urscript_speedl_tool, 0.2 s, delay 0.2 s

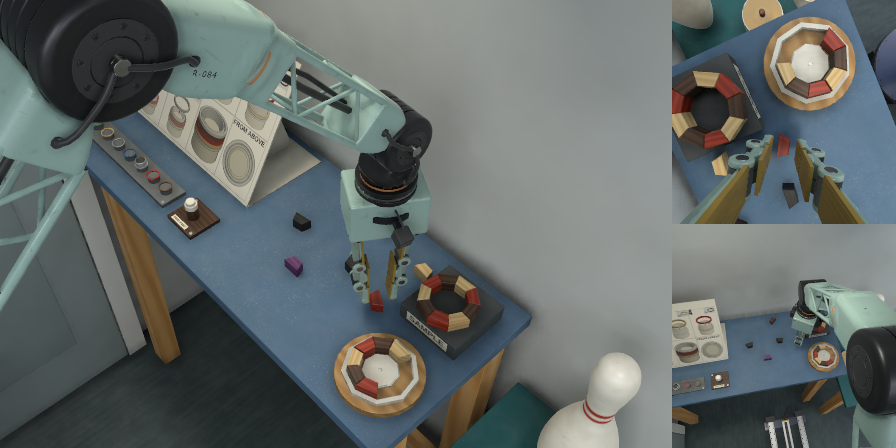R 73 1003 756, 0 100 -1, -98 0 -18, 34. Base. Camera 1069, 0 75 66, 100 0 0

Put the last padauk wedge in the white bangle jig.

speedl(in_tool([0.002, 0.004, 0.047, 0.00, 0.00, 0.00]), a=5)
rq_move(205)
set_base([0.000, 0.000, 0.00])
